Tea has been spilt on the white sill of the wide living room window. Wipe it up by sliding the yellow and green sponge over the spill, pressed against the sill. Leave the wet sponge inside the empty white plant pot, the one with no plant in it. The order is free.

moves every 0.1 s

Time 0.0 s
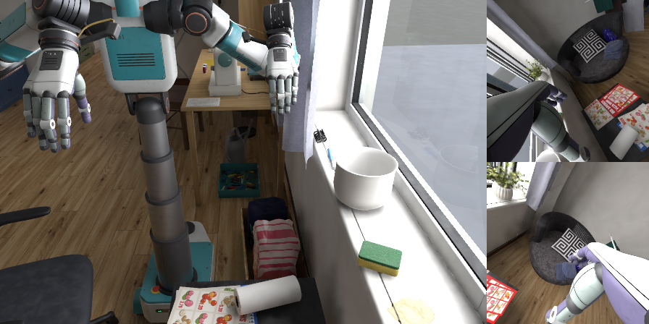C530 R422568399500600500500500400093t515490622i521603619m504605623r487605619l472601598e356551464 L518589479500600500500500600093t515510622i521397619m504395623r487394619l472398598e532595563

hold
hold
L507495492500500497500t500499500i500501500r500501500l500501500
L516490482499501493500t500494501i500503501m500502500
R500500500 L524486473499501490500t500499500i500501500m500501500r500501500
L529483468499501488500
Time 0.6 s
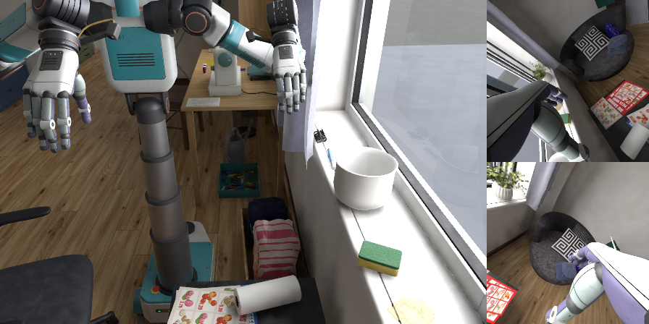C530 R422569399500600500500500400093t515490622i521603619m504605623r487605619l472601598e356551464 L523586474507600499501500600093t515507622i521398620m504396623r487395619l472400599e537588558

L531481466498501487500
L531481466498501486500
L531481465498502486500
L531481465498502486500
L532482465498501486500
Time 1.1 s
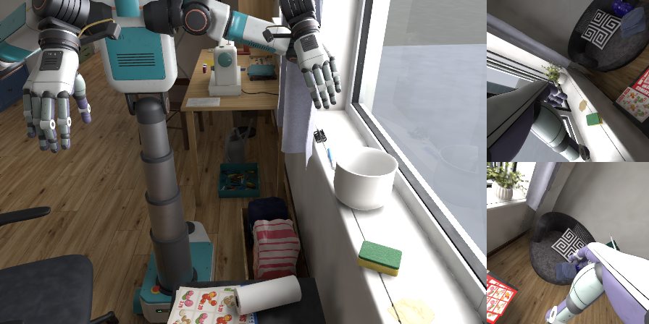C530 R422569399500600500500500400093t515490622i521603619m504605623r487605619l472601598e356551464 L540576454531595497504502600093t515508622i521398619m504396623r487396619l472400598e546568548

L532482465498501487500
L531482465498502487500
L531482466497502486500
L531482466497502486500e497433486
L531483465498502487500e491438479
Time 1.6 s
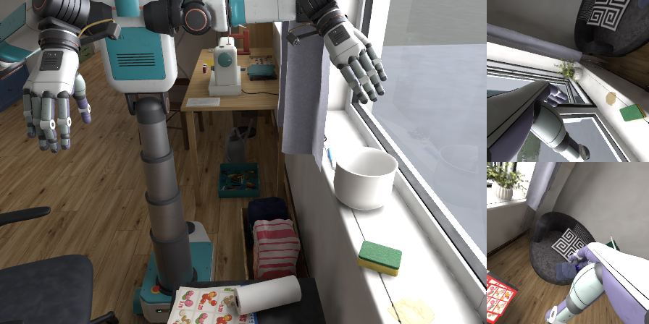C530 R422569399500600500500500400093t515490622i521603619m504605623r487605619l472601598e356551464 L560565433556583493507504600093t515508622i521398619m504396623r487396619l472400598e549534541

L531483464498502487500e487451472
L530484466498501487500e486465471
L524486472498501489500
L517490480498502492500
L509495490
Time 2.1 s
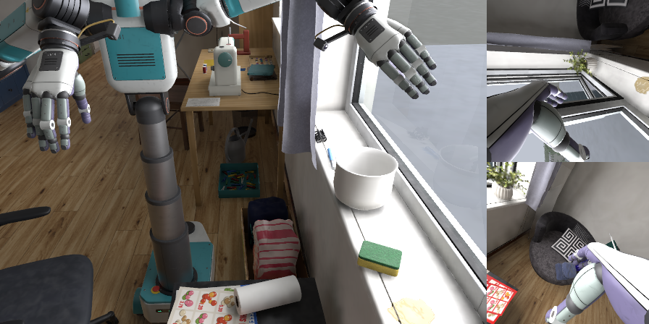C530 R422569399500600500500500400093t515490622i521603619m504605623r487605619l472601598e356551464 L574557417571570490510505599093t515508622i521398619m504396623r487396619l472400598e542516527

R500499501
hold
hold
hold
hold
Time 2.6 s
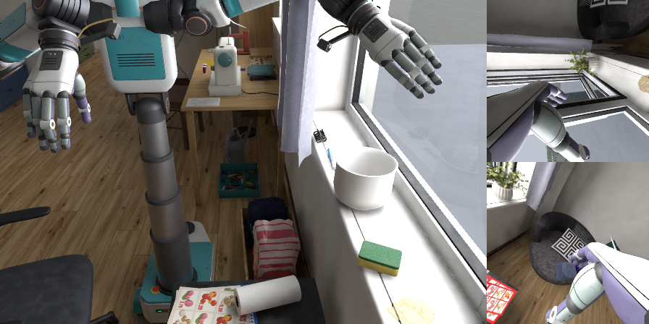C530 R422568399500600500500500400093t515490622i521603619m504605623r487605619l472601598e356551464 L576556416572568489511505599093t515508622i521398619m504396623r487396619l472400598e542516527

hold
L499499501
hold
hold
hold
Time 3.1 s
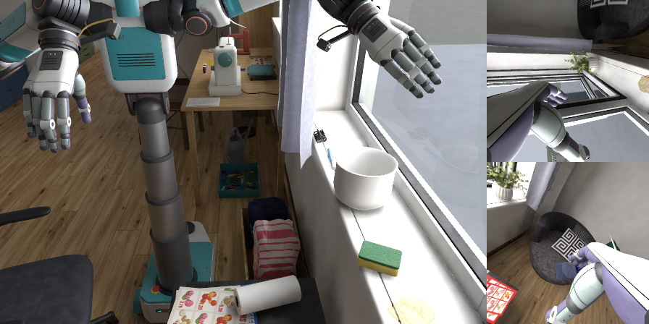C530 R422568399500600500500500400093t515490622i521603619m504605623r487605619l472601598e356551464 L576556416572568488511505599093t515508622i521398619m504396623r487396619l472400598e542516527

hold
R500501501 L500501501
R500504501e502508500 L500504501e500503500
R500507500e503514500 L500507501e499506499
R500511500e503517500 L500510500e499510499
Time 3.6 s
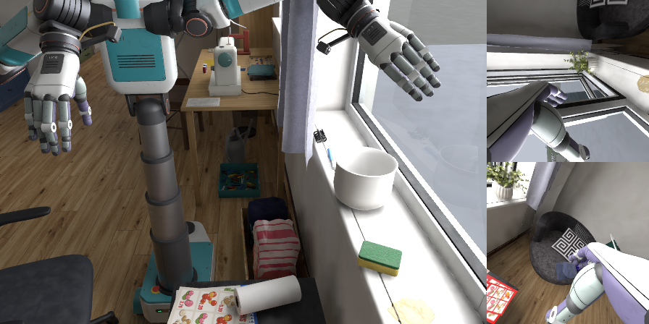C530 R422570399500600500500500400093t515490622i521603619m504605623r487605619l472601598e357554464 L576558416572568489511505599093t515508622i521398619m504396623r487396619l472400598e542517527

R500513500e503519500 L500513500e500513499
R500516501e503522500 L500516500e500516499
R500520501e502525500 L500519501e500518499
R499522500e502526500 L500522500e500519499
R499523500e501526500 L499523500e500519499
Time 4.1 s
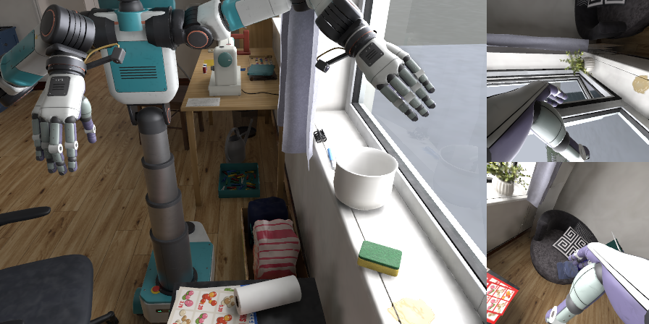C530 R422581399500600500500500400093t515490622i521603619m504605623r487605619l472601598e358567464 L576568416572568488511505599093t515508622i521398619m504396623r487396619l472400598e542526526

R500522500e501525500 L499522501e500520499
R500521500e502525499 L500520501e500521500
R500520501e502525499 L500521501e500522499
R500522501e502526499 L500522500e501523499
R500520500e502524499 L500520500e501521499
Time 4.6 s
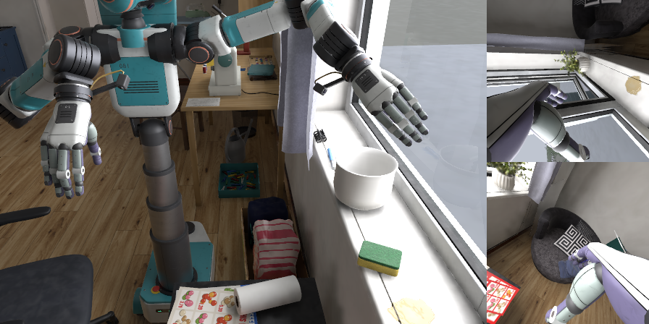C530 R422593399500600500500500400093t515490622i521603619m504605623r487605619l472601598e359581464 L576581416572568489511505599093t515508622i521398619m504396623r487396619l472400598e542538526

R500519500e501522499 L500519500e500520499
R500520501e501523499 L500519501e500521499
R499519501e501523498 L500519501e501521500
R500520500e502524498 L500520500e501521499
R500520500e502523498 L499520500e501521499
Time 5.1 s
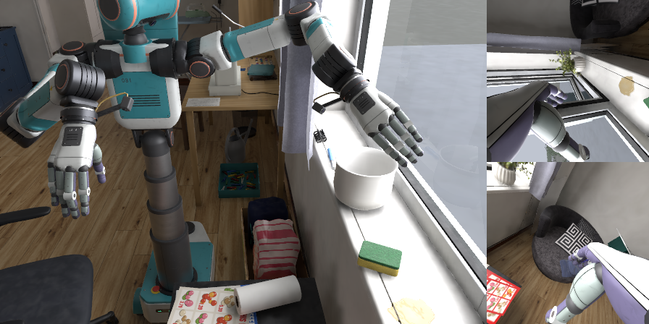C530 R422603399500600500500500400093t515490622i521603619m504605623r487605619l472601598e359594463 L576591416572568489511505599093t515508622i521398619m504396623r487396619l472400598e542549526

R500520500e501523498 L499519501e501521499
R499520500e501524498 L500520501e501522500
R499520501e501524498 L500521500e501523499
R500520501e501523498 L500520500e501522499
R500519500e501522498 L500519500501500500500e501521499
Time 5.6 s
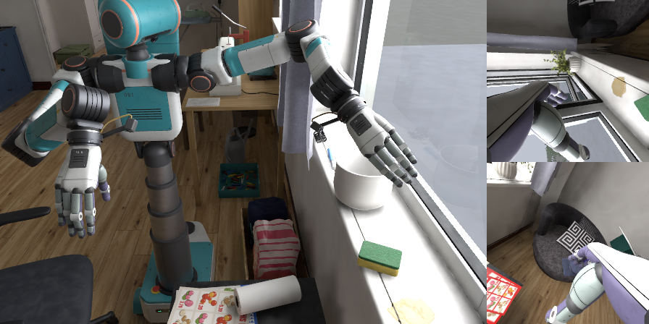C530 R422615399500600500500500400093t515490622i521603619m504605623r487605619l472601598e360607462 L576602416572568489511505599093t515508622i521398619m504396623r487396619l472400598e543561526

R500519500e501522498 L500519501e501521499
R500520500e501523497 L500519500e501521500
R500521500e501525497 L500521500e501523500
R500520501e502525497 L500521501e502524500
R500519501e502523497 L500519501e502523501
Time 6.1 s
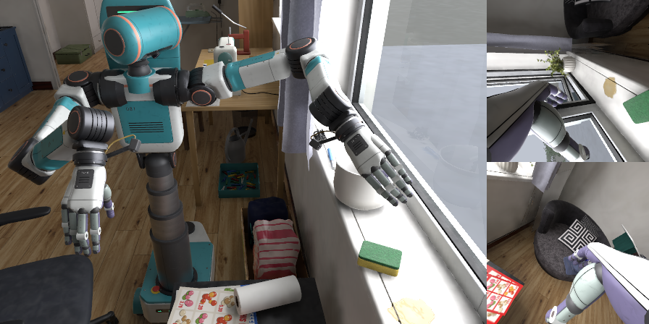C530 R422626399500600500500500400093t515490622i521603619m504605623r487605619l472601598e360620460 L576614416572568489511504599093t515508622i521398619m504396623r487396619l472400598e544574526

R500519501e501522497 L500518501e502522500
R499519500501500500500e501522497 L499518500e502522500
R500518500e501522497 L499518500e501522499
R500519500e501524496 L500519500e502523500
R500521500e501526496 L500521500e502525500
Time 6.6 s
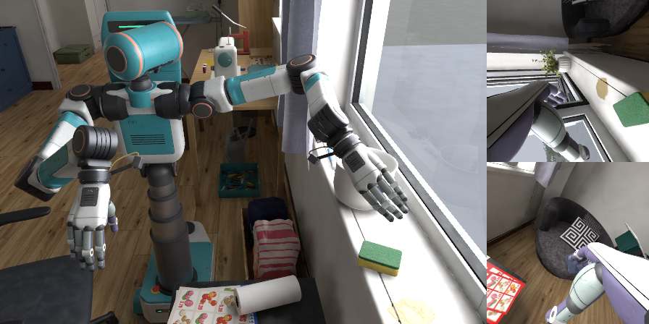C530 R422637399500600501500501400093t515490622i521603619m504605623r487605619l472601598e361633459 L576624416572568489511504599093t515508622i521398619m504396623r487396619l472400598e545586526

R500523500e501527497 L500523500e503527500
R500520501e501524497 L500520501e503525500
R500517501e501522496 L500516501e502523500
R500518501e501524496 L500518501e502525500
R500521500e502526496 L500521500e502527500
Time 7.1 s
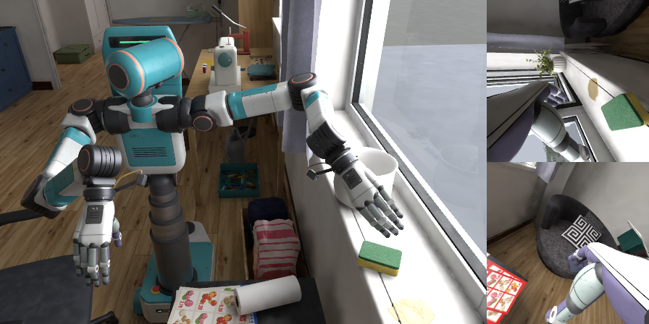C530 R422648399500600501500501400093t515490622i521603619m504605623r487605619l472601598e361647457 L576635416572568489511504599093t515508622i521398619m504396623r487396619l472400598e546600526

R500520500e502525496 L500521500e502527500
R500518500e502524496 L500519501e502527500
R499518500e502524496 L500518501e503528500
R499519501e502524496 L500518500e502528499
R500518501e502524495 L500518500e502528499
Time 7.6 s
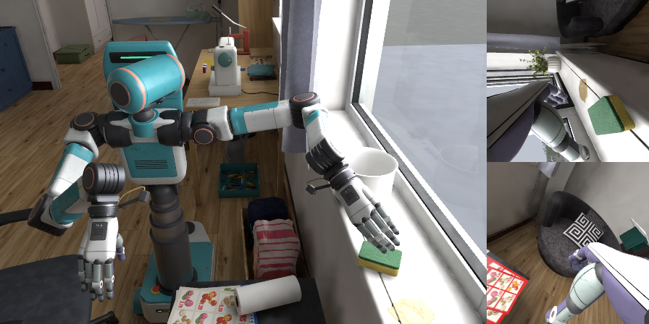C530 R422659399500600501500501400093t515490622i521603619m504605623r487605619l472601598e362660454 L576647416572568489511504599093t515508622i521398619m504396623r487396619l472400598e547616526

R500517501e503524494 L500517501e502531500
R500515501e504524494 L500515501e503533499
R500512500e504520495 L500512501e502529499
R500508501499500500500e504515497 L499508501e502520499
R500505501e503511499 L499505501
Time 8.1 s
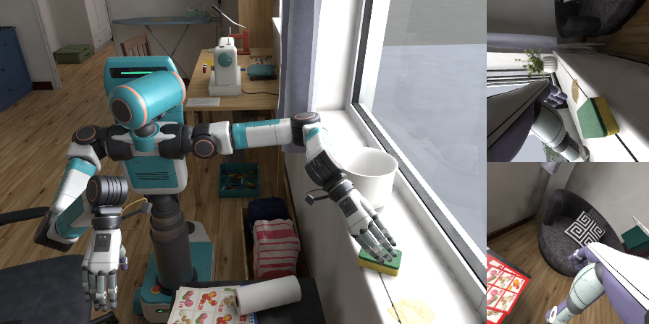C530 R422667399500600501500501400093t515490622i521603619m504605623r487605619l472601598e364672452 L576655416572569489511504599093t515508622i521398619m504396623r487396619l472400598e549631526

R500503501e503507500 L500503501499500499500
hold
L500501501
hold
hold
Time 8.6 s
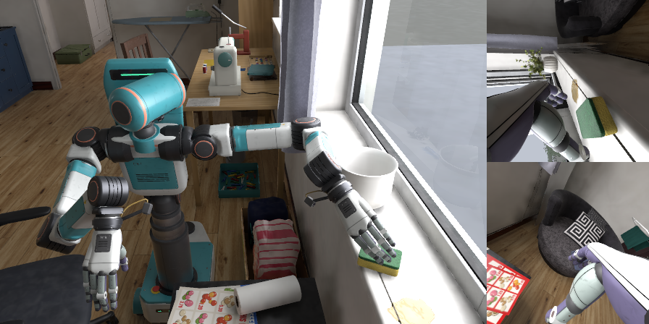C530 R422668399500600500500500400093t515490622i521603619m504605623r487605619l472601598e365673451 L576656416573568488511505599093t515508622i521398619m504396623r487396619l472400598e549635526

hold
Le498486502
Le496474502
Le494468502
Le492465501
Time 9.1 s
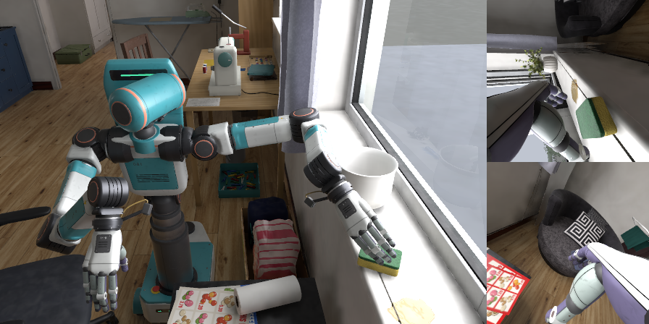C530 R422669399500600500500500400093t515490622i521603619m504605623r487605619l472601598e365673451 L576656416573568488511505599093t515508622i521398619m504396623r487396619l472400598e547626527

Le490465499
Le488465497
Le486465495
Le486468494
hold
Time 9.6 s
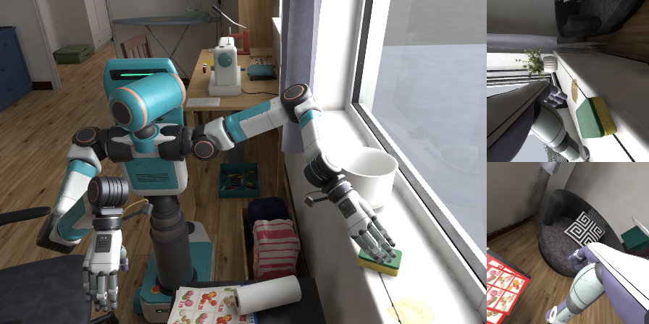C530 R422668399500600500500500400093t515490622i521603619m504605623r487605619l472601598e365673452 L576656416573568488511505599093t515508622i521398619m504396623r487396619l472400598e541607526

hold
hold
hold
L500500500i500499500l500499500
L503506501t500496500i500502501m500504500r500504500l500501501
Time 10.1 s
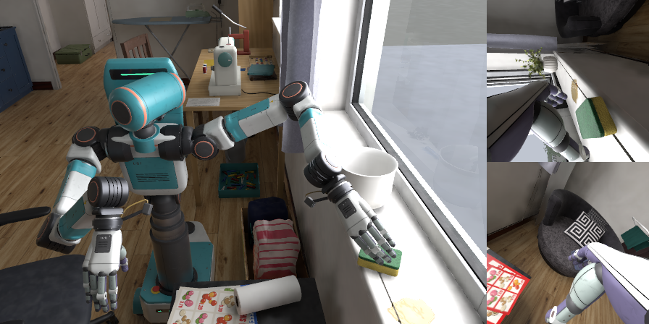C530 R422669399500600500500500400093t515490622i521603619m504605623r487605619l472601598e365673452 L576656416573568488511505599093t515508622i521398619m504396623r487396619l472399598e540606525

L506514502500500501500i500503501l500502502
L506518502
L504520501
L502519500m500501500l500501501
L502516500e502507497
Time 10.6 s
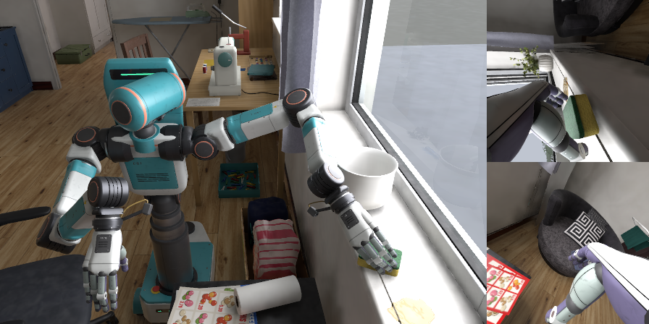C530 R422669399500600500500500400093t515490622i521603619m504605623r487605619l472601598e365673452 L578666416572569488511505599089t515504622i521401620m504400623r488400619l472401600e543612525

L501508501e500501498
L500502501e500500500
Le501502500
Lt500498500i500497499m500501500r500502500l500501501
Lt500492501i500500501m500503500r500503500l500502501
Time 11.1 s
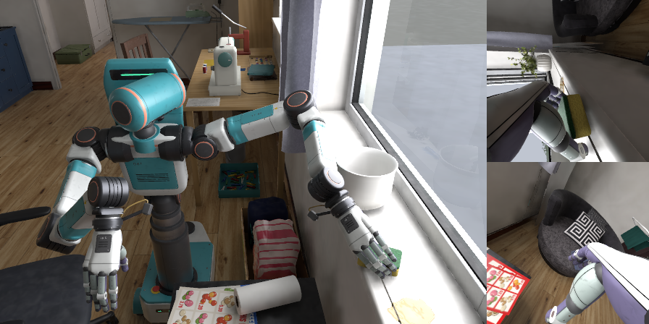C530 R422669399500600500500500400093t515490622i521603619m504605623r487605619l472601598e365673451 L578668416572569488511505599089t515504622i521401620m504400623r488400619l471402600e543613525

Lt500501500i500499500m499500500r500499500l501500500
Lt500502500i500502501m500499500r500499500
Lt500503499i500503501m500499500r500499500l501500500
Lt500497500i500506502m500504500r500505500l500503501
Lt500493500i500508502m500508500r500508500l500506503
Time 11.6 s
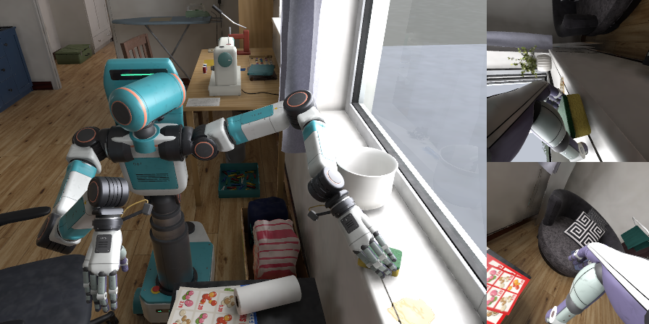C530 R422669399500600500500500400093t515490622i521603619m504605623r487605619l472601598e365673451 L579668416572568488511505599086t515503622i521403621m504402623r488402620l472404601e543613525

Lt500490500i500510502m500511500r500510500l500508503
Lt500489500i500511501m500511500r500511500
Lt500490500i500511501m500511500r500511500l500506502
Lt500492500i500511500m500512500r500511500l500505502
Lt500493500i500505500m500505500r500504500l500505502
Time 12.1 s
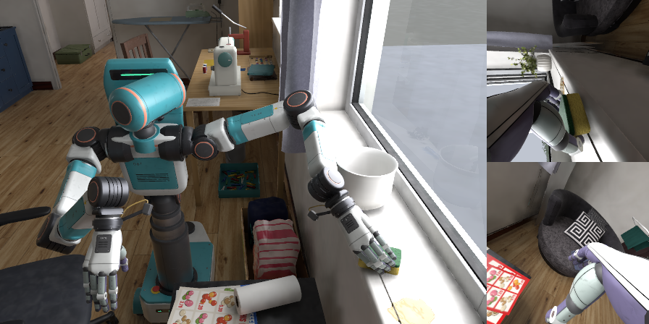C530 R422669399500600500500500400093t515490622i521603619m504605623r487605619l472601598e365673451 L579668416572568488511505599058t515491622i521418623m504417623r488417620l472414605e543613525

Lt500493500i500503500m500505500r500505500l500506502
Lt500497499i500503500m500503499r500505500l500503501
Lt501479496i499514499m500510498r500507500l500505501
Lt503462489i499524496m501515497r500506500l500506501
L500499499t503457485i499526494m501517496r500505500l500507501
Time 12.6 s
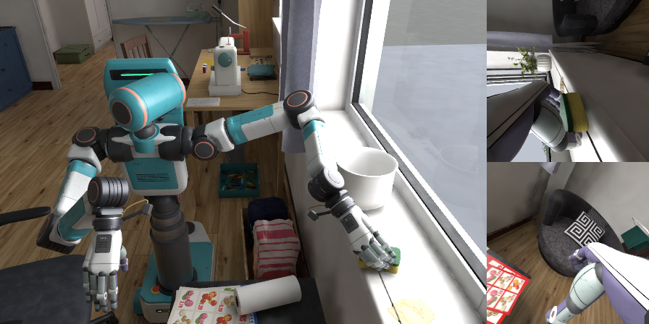C530 R422669399500600500500500400093t515490622i521603619m504605623r487605619l472601598e365673451 L579668416572568488511505599040t517479621i520427623m504423622r487424620l472421607e543613525

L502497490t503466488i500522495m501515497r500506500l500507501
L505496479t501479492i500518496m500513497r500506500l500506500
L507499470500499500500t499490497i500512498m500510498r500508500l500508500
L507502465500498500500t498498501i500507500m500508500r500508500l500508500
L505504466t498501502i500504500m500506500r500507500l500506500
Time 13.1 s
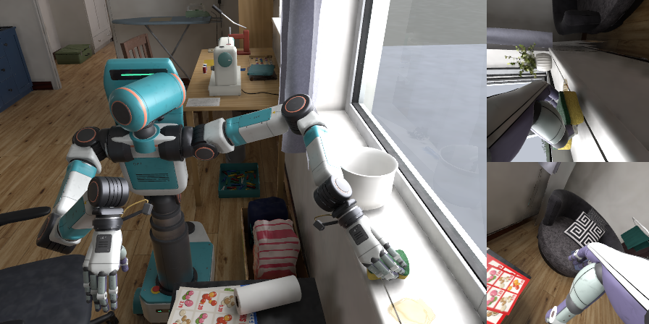C530 R422669399500600500500500400093t515490622i521603619m504605623r487605619l472601598e365673452 L581668406572569490509505599018t518467618i520436622m504432622r487432620l472432608e540612511

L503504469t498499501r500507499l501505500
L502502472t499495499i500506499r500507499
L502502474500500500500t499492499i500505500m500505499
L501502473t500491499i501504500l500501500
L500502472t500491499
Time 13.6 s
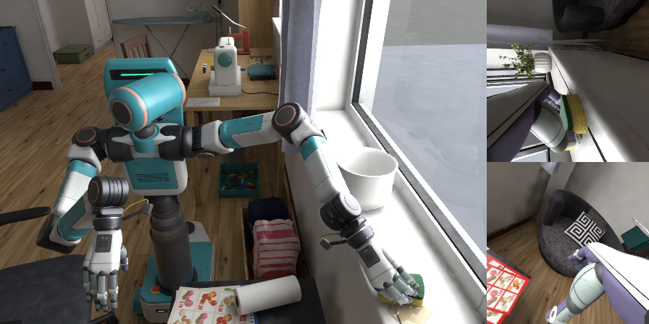C530 R422669399500600500500500400093t515490622i521603619m504605623r487605619l472601598e365673451 L582669389572569491508504600038t515485622i520433623m504431624r487437620l473438608e532612493

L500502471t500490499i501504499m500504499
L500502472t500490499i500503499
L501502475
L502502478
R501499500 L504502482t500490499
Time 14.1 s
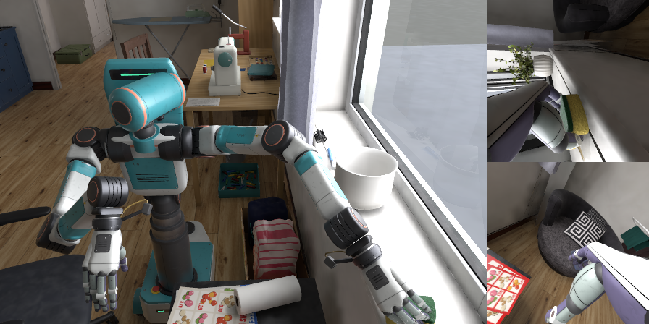C530 R422669399500600500500500400093t515490622i521603619m504605623r487605619l472601598e365673451 L582669375572569491508505600040t515487623i520432623m504431624r487437620l472438608e524619478

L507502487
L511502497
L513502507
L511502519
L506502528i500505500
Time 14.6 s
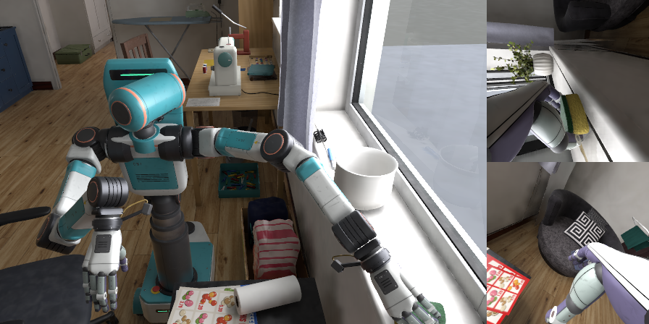C530 R422669399500600500500500400093t515490622i521603619m504605623r487605619l472601598e365673451 L586669373572568490509505600041t515487623i521430623m504430624r487437620l472438608e525622477

L503502533
L502501535
R500500500 L501499534e514482534
L500495534
R500499499 L500483536
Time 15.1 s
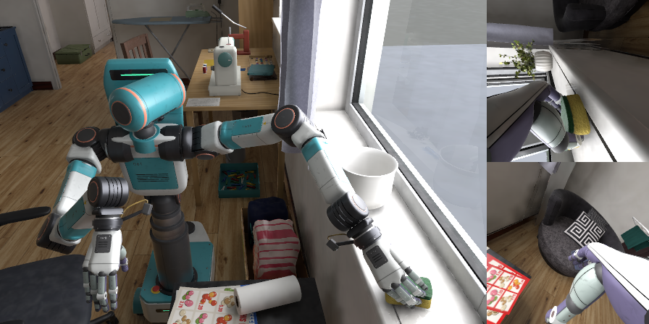C530 R422669399500600500500500400093t515490622i521603619m504605623r487605619l472601598e365674452 L586668389572568490509505599042t516487623i520430624m504430624r487437620l472438608e533612495

L500472537
L499466536500500500500
L499466535e508490541
L499472530
L499480522
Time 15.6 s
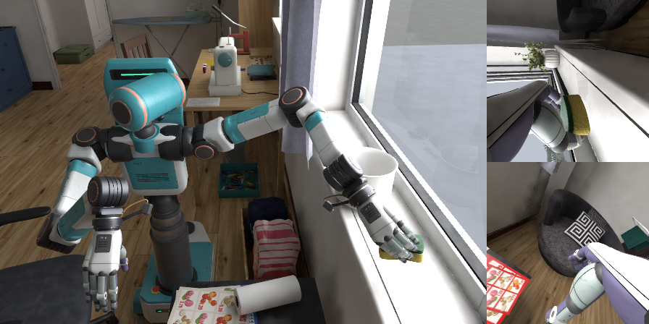C530 R422668399500600500500500400093t515490622i521603619m504605623r487605619l472601598e365673452 L586653408572568490509506599042t517487623i521430624m504430624r487438620l472438608e539607517

L499489512
hold
hold
hold
hold
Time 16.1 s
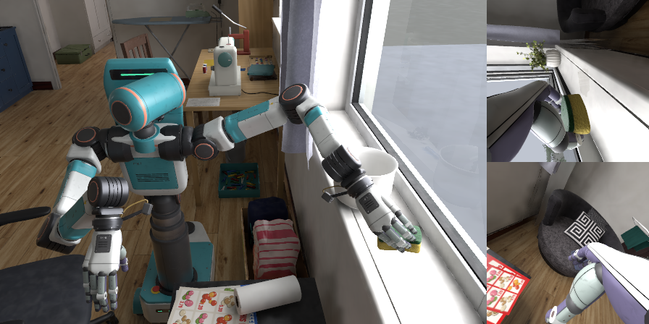C530 R422668399500600500500500400093t515490622i521603619m504605623r487605619l472601598e365673452 L586649412572568490509505600042t517487623i521430624m504430624r487438620l472438608e540606520

hold
L501498501
hold
hold
hold
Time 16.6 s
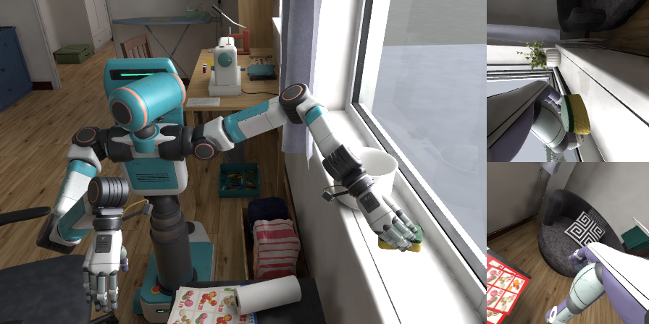C530 R422669399500600500500500400093t515490622i521603619m504605623r487605619l472601598e365673451 L586649412572568491508505600042t517487623i521430624m504430624r487438620l472438608e540606521

L500499500
L499499499
hold
hold
hold
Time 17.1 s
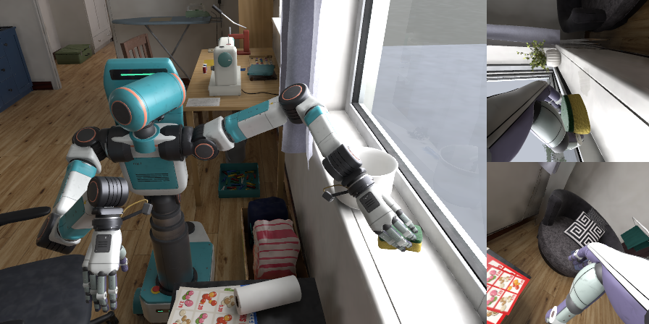C530 R422668399500600500500500400093t515490622i521603619m504605623r487605619l472601598e365673451 L586649412572568490509505600042t517487623i521430624m504430624r487438620l472438608e540606520

hold
hold
hold
hold
hold
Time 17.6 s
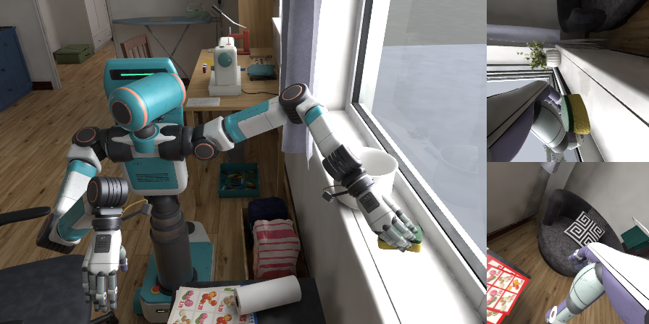C530 R422668399500600500500500400093t515490622i521603619m504605623r487605619l472601598e365673451 L586649412572568490509505600042t517487623i521430624m504430624r487438620l472438608e540606520

hold
hold
hold
hold
hold
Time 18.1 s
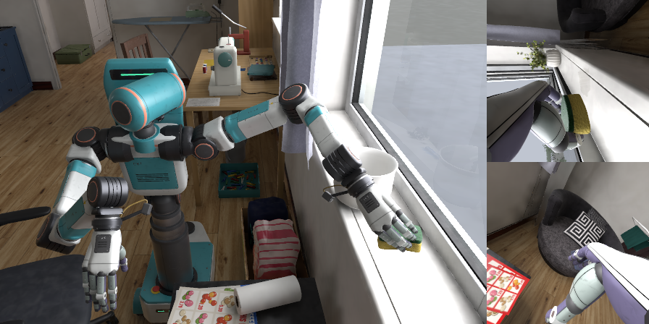C530 R422668399500600500500500400093t515490622i521603619m504605623r487605619l472601598e365673451 L586649412572568490509505600042t517487623i521430624m504430624r487438620l472438608e540606520

hold
hold
hold
R501499501
L501500501
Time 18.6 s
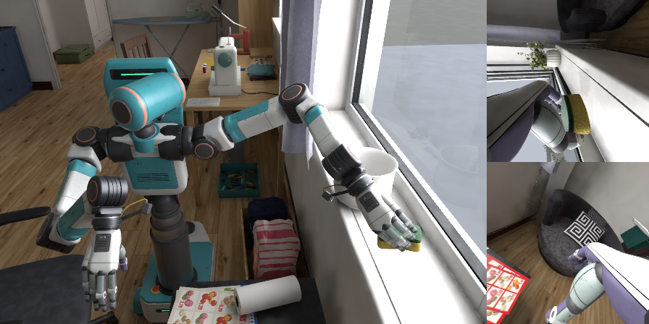C530 R422668399500600500500500400093t515490622i521603619m504605623r487605619l472601598e365673452 L586649412572568490509505599042t517487623i521430624m504430624r487438620l472438608e540606520

hold
hold
hold
L500500500
hold
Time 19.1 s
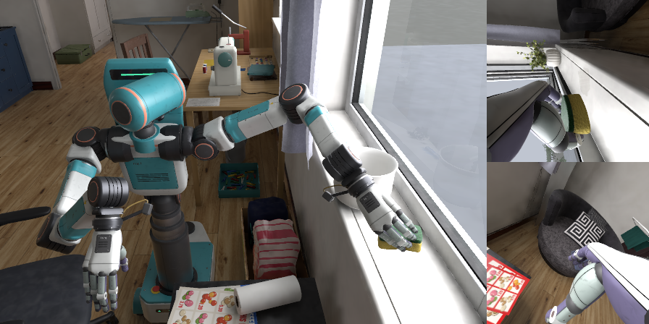C530 R422668399500600500500500400093t515490622i521603619m504605623r487605619l472601598e365673452 L586649412572568490508505600042t517487623i521430624m504430624r487438620l472438608e540606520

hold
L499493507500496501500
L499487514500492503500
L499480520499488505500
R500500500 L499477525499485506500
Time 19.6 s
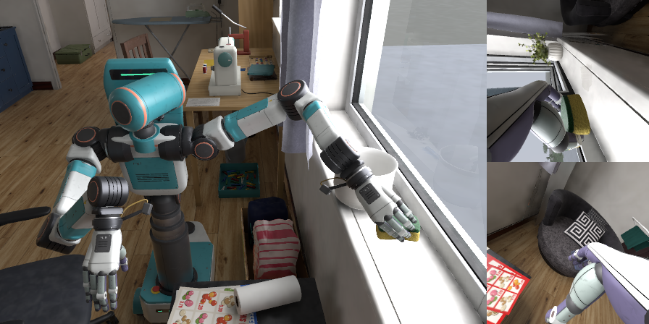C530 R422668399500600500500500400093t515490622i521603619m504605623r487605619l472601598e365673452 L586645416571571496500505600042t517487623i521430624m504430624r487438620l472438608e539604523

L500475528500484506500
L500474528500484507500
L500475528500483507500
L500475528500483506500e488482507
L500475529500483506500e488483507
